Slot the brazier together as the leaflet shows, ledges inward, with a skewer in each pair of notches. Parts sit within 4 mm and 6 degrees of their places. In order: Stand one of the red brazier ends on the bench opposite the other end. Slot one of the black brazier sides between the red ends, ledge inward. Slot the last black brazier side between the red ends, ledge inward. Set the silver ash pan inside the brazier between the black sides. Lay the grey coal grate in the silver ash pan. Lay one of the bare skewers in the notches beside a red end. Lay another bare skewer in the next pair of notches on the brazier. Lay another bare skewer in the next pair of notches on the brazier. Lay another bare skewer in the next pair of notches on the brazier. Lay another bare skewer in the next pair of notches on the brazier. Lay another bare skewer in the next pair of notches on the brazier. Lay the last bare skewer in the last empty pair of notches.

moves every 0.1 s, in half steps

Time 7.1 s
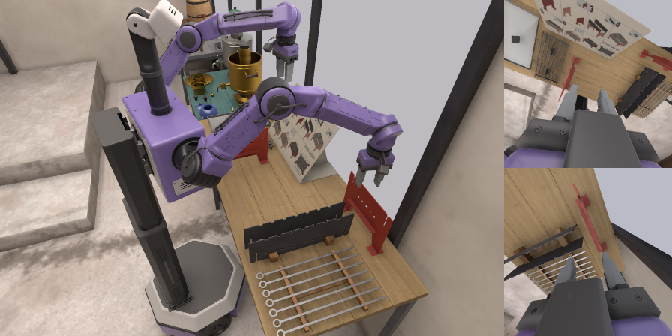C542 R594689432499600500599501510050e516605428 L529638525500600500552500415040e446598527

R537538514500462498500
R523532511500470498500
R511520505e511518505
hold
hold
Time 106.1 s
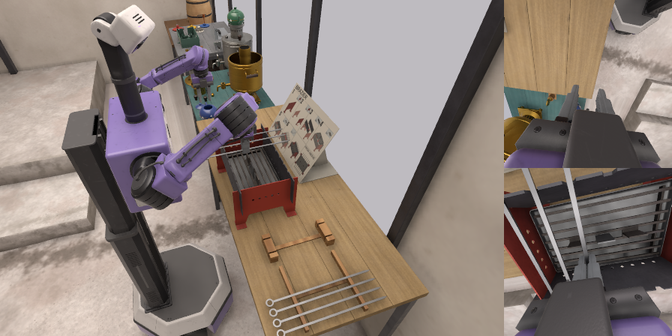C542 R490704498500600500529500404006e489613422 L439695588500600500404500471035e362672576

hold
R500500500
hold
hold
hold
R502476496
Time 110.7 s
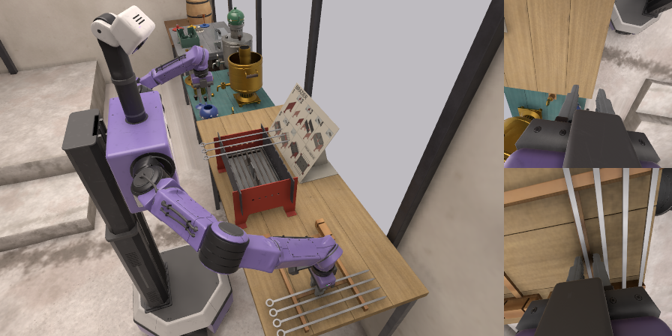C542 R549747372500600500531500405021e484646346 L439695588500600500404500471035e362672576

hold
R500500500
hold
hold
hold
R498478504
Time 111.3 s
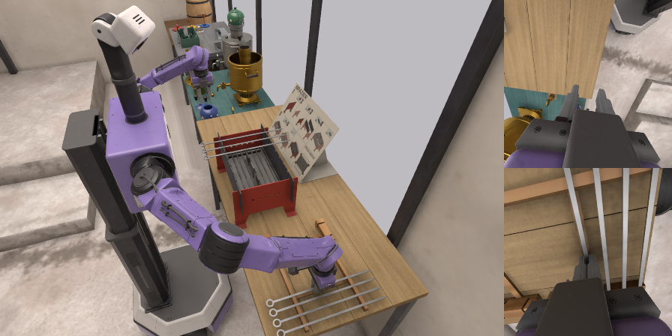C542 R549747371500600500531500405006e484646346 L439695588500600500404500471035e362672576

R491454509e476492479
R479436526
R463430542
R448432562
R439438575
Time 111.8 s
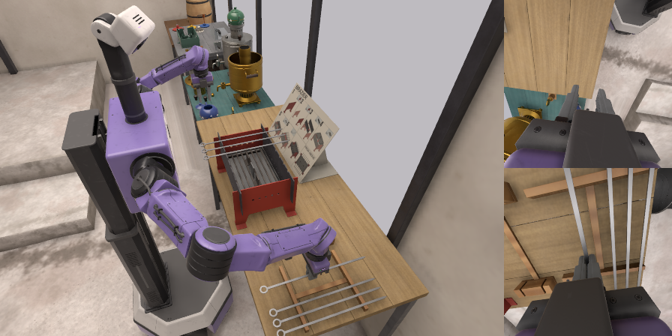C542 R543734379501600500530500405006e477643340 L439695588500600500404500471035e362672576

R434442583
R434442585e485490490
R433442589e496486500
R437442589
R439442592500502502500
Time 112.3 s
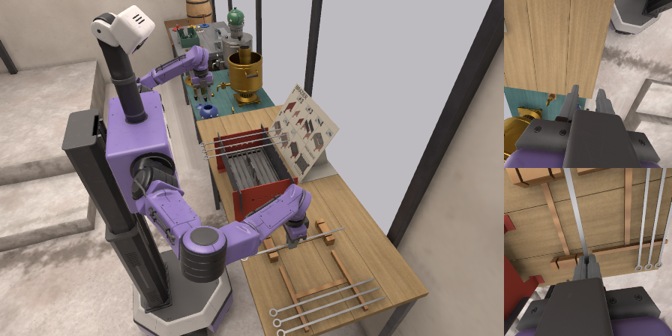C542 R528720398501600500531499405006e474640339 L439695588500600500404500471035e362672576

R441440594
R443442594
R445442594e527446543
R449442597e528444552
R450442599e529442562
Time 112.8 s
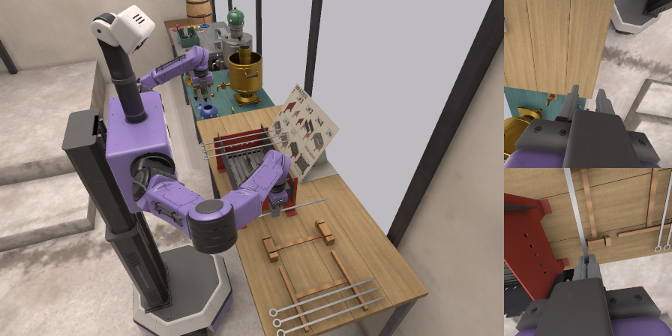C542 R515707420501600499530499404006e480627348 L439695588500600500404500471035e362672576

R452446601
R452450605
R455466610e530446590
R457480614e533458600
R460494618e532468608
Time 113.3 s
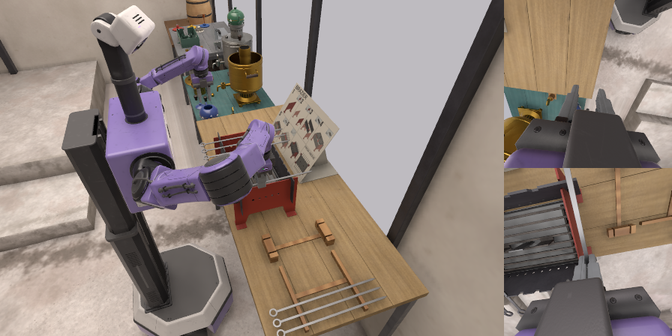C542 R504697445501600499530499404006e487614368 L439695588500600500404500471035e362672576

R462498620e525474614
R466498623e519482617
R468498623502502500500e515490616
R470500623e509496616
R472502618e503504611
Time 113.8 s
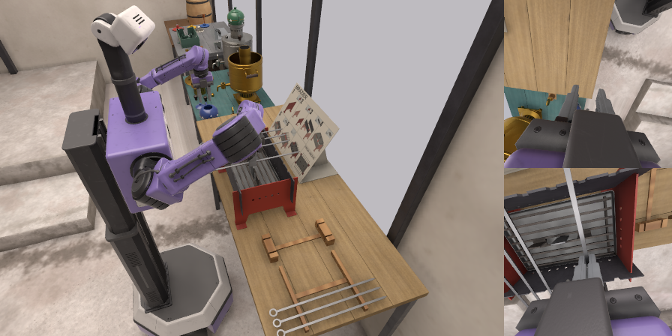C542 R496696472501600498529498404006e491609396 L439695588500600500404500471035e362672576

R479508598
R483514575
R491512543504500500500
hold
hold
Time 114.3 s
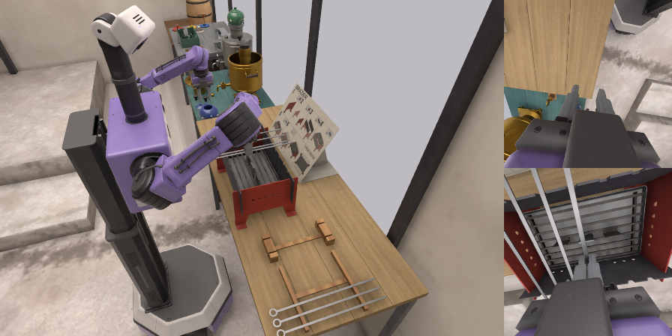C542 R493698488500600500529500404006e491611410 L439695588500600500404500471035e362672576

hold
hold
R500512502
R500524502
R500532500
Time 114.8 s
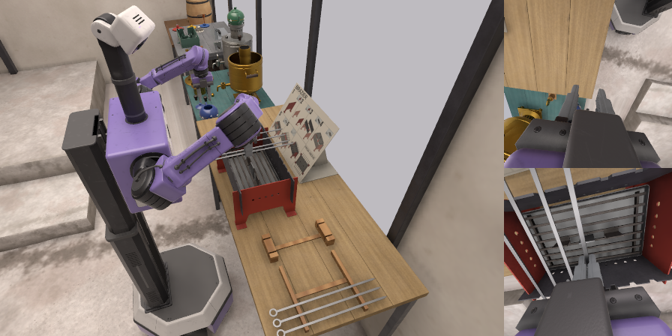C542 R493701488500600500529500404006e491612411 L439695588500600500404500471035e362672576

R500530500
R500520500
Re506508499
hold
hold
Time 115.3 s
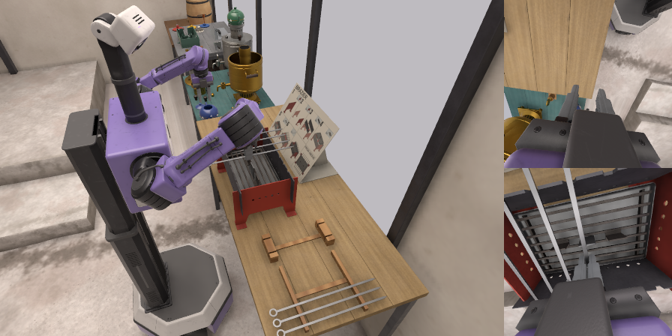C542 R493704488500600500529500404006e492614412 L439695588500600500404500471035e362672576

hold
R500502498500500500515
hold
hold
hold
hold
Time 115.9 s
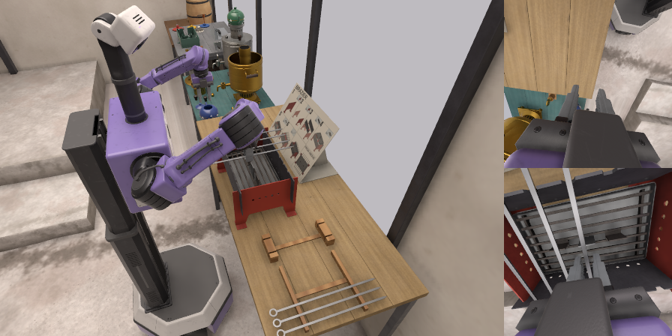C542 R493705488500600500529500404021e493614412 L439695588500600500404500471035e362672576

hold
R500474500
R502452496
R508440485
R514448467e495482455
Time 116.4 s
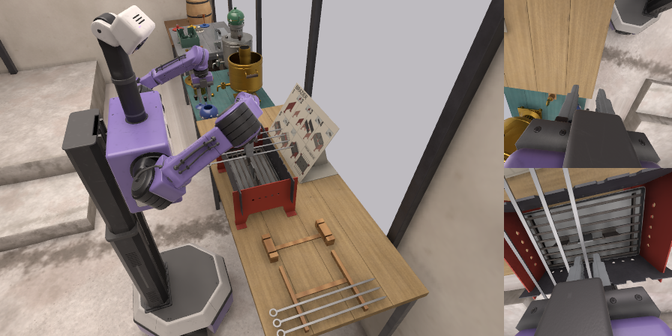C542 R494696486500600500529500404021e491610409 L439695588500600500404500471035e362672576

R530468435e502490430
R545486405e507500406
R554500385e504508392
R556504380e499514389
R554506381e493520390
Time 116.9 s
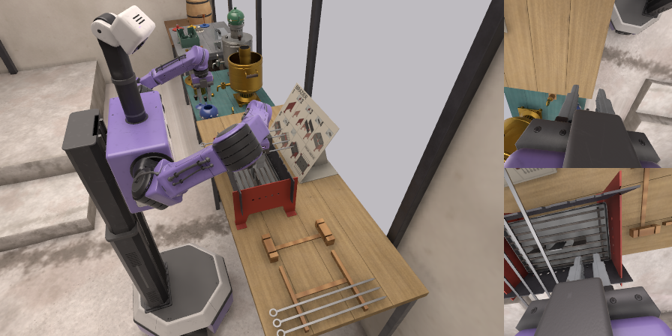C542 R505694463500600501529501404021e491611387 L439695588500600500404500471035e362672576

R554506381e486524392
R554512381e482532397
R556520382e479538403
R554532383498498500500e478546409
R553540387e477550417
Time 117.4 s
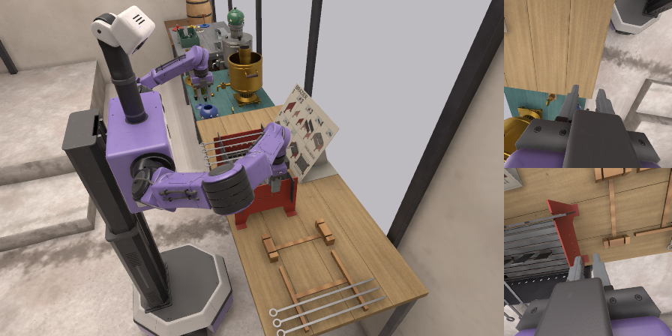C542 R517698436500600501529501404021e487619363 L439695588500600500404500471035e362672576

R551548389e476552427
R551554391e475554435
R551558391e475556441
R551560391e474554447
R551560391e475552455
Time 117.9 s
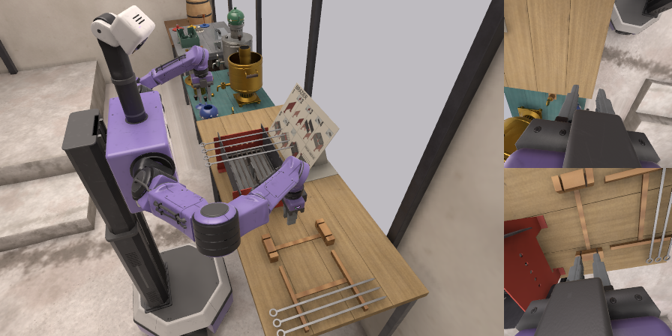C542 R529711411500600501530501405021e481632347 L439695588500600500404500471035e362672576

R551558391e474548461
R551558393e476544467
R551558393
R551558393
R551558391
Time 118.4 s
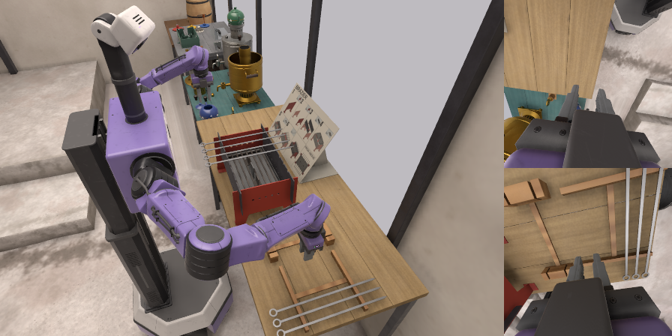C542 R541724386500600501530501404021e476641340 L439695588500600500404500471035e362672576

R551558391
R548556395498498498500
R540548412
R532536431
R521520460
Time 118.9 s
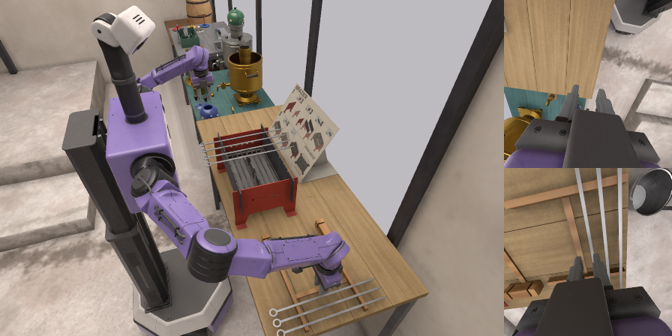C542 R550736365500600500530500405021e478645341 L439695588500600500404500471035e362672576

hold
hold
R500500500
hold
R500504500
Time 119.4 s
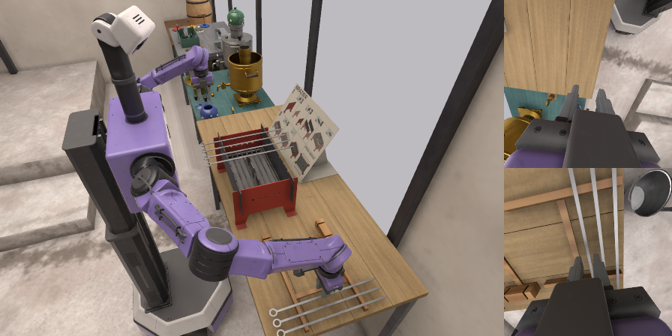C542 R551736364501600500530500405021e478645341 L439695588500600500404500471035e362672576

R500524500
R500546500
R500558500e518516514
R500554500e515518512
R500536500
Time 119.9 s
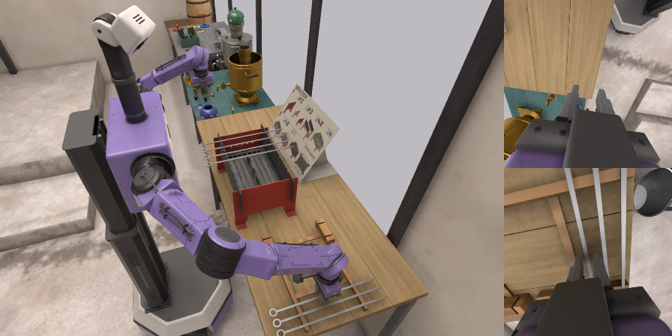C542 R551747364500600500530500405021e482648344 L439695588500600500404500471035e362672576

hold
R500502500
R498498500500500500479
hold
R500500500
